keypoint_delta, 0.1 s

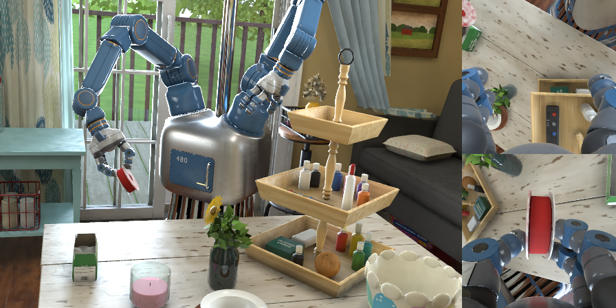R -285 487 1505, 56 76 -32, -83 54 -14, 22, tips 0 -22 116, 15 22 118, -15 22 118. L 113 291 1584, -42 89 16, 63 15 76, 104, tips 0 64 116, 15 -62 118, -15 -63 117. Camera 743, 2 27 96, 100 -8 0

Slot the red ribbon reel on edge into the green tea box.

R498504469462526495482503498t500510495i500490496m500491496 L523466498538507494528522488t500500500i500500500m500500500
